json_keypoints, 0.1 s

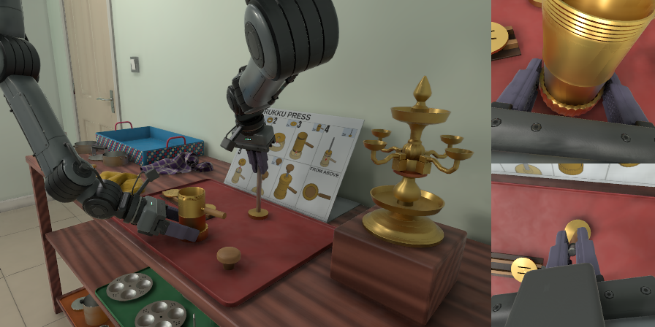R 389 -179 145, 41 1 -91, 1 -100 0, 12. L 200 -96 28, 64 -64 -42, -70 -71 0, 73. Base. Camera -364 -581 401, 83 49 -28, 51 -86 1
{"right": {"points": [339.9, -179.9, 254.3, 389.1, -163.3, 144.9, 389.4, -195.4, 144.9]}, "left": {"points": [123.0, -19.2, 78.5, 167.6, -128.8, 27.9, 233.1, -62.6, 28.0]}, "base": [0.0, 0.0, 0.000]}

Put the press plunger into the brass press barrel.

{"right": {"points": [339.5, -180.8, 256.8, 388.6, -166.4, 147.4, 389.0, -194.1, 147.4]}, "left": {"points": [122.6, -20.0, 78.4, 170.6, -126.3, 27.9, 229.2, -67.2, 28.0]}, "base": [-0.1, 0.0, 0.000]}
